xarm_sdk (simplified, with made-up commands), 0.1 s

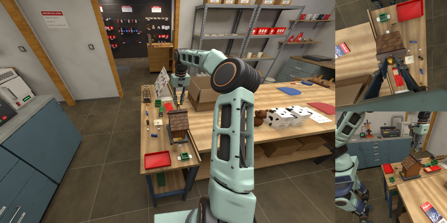R 625 -5 318, 0 0 -100, -12 99 0, 26. Base. Camera 6 127 738, 78 -8 -62, -10 -100 0
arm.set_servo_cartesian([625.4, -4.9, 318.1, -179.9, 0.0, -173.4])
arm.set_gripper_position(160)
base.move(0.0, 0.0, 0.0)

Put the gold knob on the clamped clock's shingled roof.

arm.set_servo_cartesian([625.3, -4.7, 298.8, -180.1, 0.1, -172.9])
arm.set_gripper_position(0)
base.move(-0.2, 0.0, 0.0)
